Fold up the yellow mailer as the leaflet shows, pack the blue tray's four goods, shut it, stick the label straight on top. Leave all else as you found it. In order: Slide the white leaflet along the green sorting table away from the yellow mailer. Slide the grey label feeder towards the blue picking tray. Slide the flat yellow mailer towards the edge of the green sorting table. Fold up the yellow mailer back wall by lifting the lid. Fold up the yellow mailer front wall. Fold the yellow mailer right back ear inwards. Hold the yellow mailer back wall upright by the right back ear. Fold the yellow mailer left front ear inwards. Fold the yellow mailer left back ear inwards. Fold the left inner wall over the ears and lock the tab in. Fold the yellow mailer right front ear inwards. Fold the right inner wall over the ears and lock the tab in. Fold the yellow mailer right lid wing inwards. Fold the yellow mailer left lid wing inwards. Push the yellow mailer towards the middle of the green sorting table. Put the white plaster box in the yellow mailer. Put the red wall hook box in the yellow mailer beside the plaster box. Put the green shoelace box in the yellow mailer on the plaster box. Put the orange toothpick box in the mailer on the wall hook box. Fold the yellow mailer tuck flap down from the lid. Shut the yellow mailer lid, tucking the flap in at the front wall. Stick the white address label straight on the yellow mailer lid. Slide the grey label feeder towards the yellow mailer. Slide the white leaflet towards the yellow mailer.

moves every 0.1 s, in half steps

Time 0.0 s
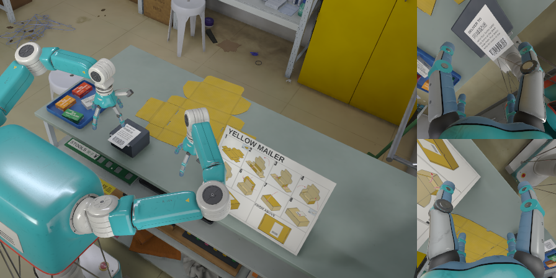C547 R510778482500600501415500553126t500427623i572500623m500572623r428500623e525737412 L427771522499600500585500447126t500573623i573500623m500427623r427500623e360729546

R499498499t500501500i499500500m500499500r501500500 L499498499t500499500i499500500m500501500r501500500
R497496500499500499500t500509500i491500500m500491500r509500500 L497498500500498500500t500491500i491500500m500509500r509500500
R493496501499502496500t500512500i488500500m500488500r512500500 L496498501501494501500t500488500i488500500m500512500r512500500
R489494505496504490500t500511500i489500500m500489500r511500500 L491498503504490501500t500489500i489500500m500511500r511500500
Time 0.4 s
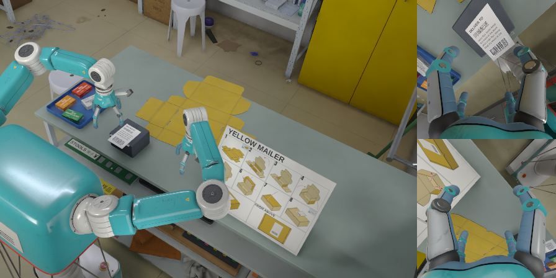C547 R509778482503600500416502554112t500437624i562500624m500562624r438500624e525737413 L427772523499600500586501449112t500563623i563500624m500437624r437500624e360728546

R483492508495506486500t500508499i490500499m500490499r510500499 L489498505504484501500t500496500i499500500m500501500r501500500
R477490511492506483500t500506500i490500500m500490500r510500500 L484500510506478503500t500492502i486500502m500514502r514500502
R474490514490508479500t500505500i489500500m500489500r511500500 L483500511504476504500t500503500i497500500m500503500r503500500
R474492514490508479500t500505500i488500500m500488500r512500500e482474548 L483500511506474503500t500501499i498500499m500502499r502500499
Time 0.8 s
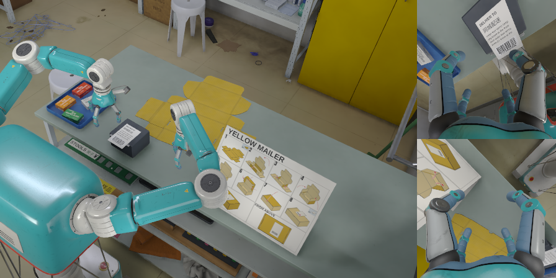C547 R505777485516598493420517557092t500445623i551500623m500551623r449500623e524736421 L424772525496600503593505464100t500559624i555500624m500445624r445500624e358727547

R474492514490508479500t500507500i489500500m500489500r511500500e477462548 L483500511506474503500t500500499i503500499m500497499r497500499
R474490514490508479500t500508500i489500500m500489500r511500500e474462548 L481500510507476504500t500486500i481500499m500519499r519500499
R476490512490508479500t500508500i488500500m500488500r512500500e472468549 L481500510507476504500t500499500i499500500m500501500r501500500
R481492512490508479500t500508500i488500500m500488500r512500500e470466546 L483500511506474503500t500502499i504500499m500496499r496500499
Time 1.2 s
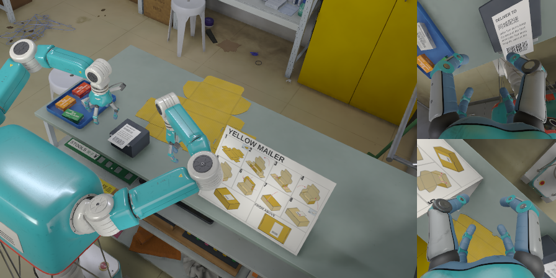C547 R501775488531594484427534560070t500454623i537500624m500537624r463500624e518728431 L420773528492599507598509482090t500554624i549500624m500451624r451500624e356726547

R489492511490508479500t500509500i494500500m500494500r506500500e468466542 L483500511504474504500
R498492510489510480500t500512500i494500500m500494500r506500500e468466536 L483502511504476504500
R508494509489508480500t500512500e471472531 L483500511506476503500
R518496507490508479500t500504499i491500498m500491498r509500498e473474526 L483500511507474504500
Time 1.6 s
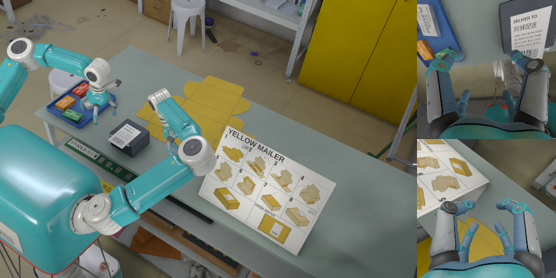C547 R501774490543586474438549561050t500468623i530500623m500530623r470500623e512721439 L416773531488599509599512501101t500558623i557500623m500443623r443500623e354725547

R527498505490508479500t500513495i477500491m500477491r523500491e474478525 L481500510507474504500
R532498505490508479500t500505499i494500498m500494498r506500498e474478522 L484500510506476503500
R532498505490508479500t500511497i490500496m500490496r510500496e474482522 L484500510506478503500
R532496505490508479500t500496502i513500504m500513504r487500504e473484524 L487500507504482504500
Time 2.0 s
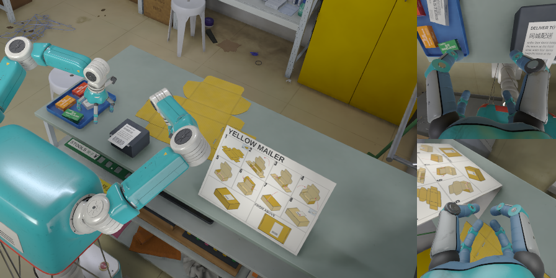C547 R509774491554576465451563560027t500477621i517500619m500517619r483500619e506716444 L413774533483598511597514519101t500558623i557500623m500443623r443500623e352724547

R534496503490508479500t500495502e471486528 L491498503503488503500
R532498505490508479500e471488528 L496498501
R532498505490508479500e470490529 L497498500500498500500
R532498505490508479500e470494529
